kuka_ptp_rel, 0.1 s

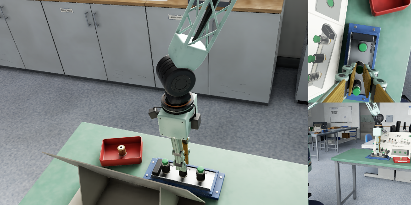R joints -37 53 97 0 30 37, 687 487 88, 0 0 -100, 0 -100 0, 19. Torso joints 224. Camera 435 1161 921, 34 -70 -63, -93 -35 -11

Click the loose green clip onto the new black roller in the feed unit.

PTP_REL {A1 0.00, A2 0.18, A3 -0.06, A4 0.01, A5 -0.10, A6 -0.01}
GRIP(0.0)
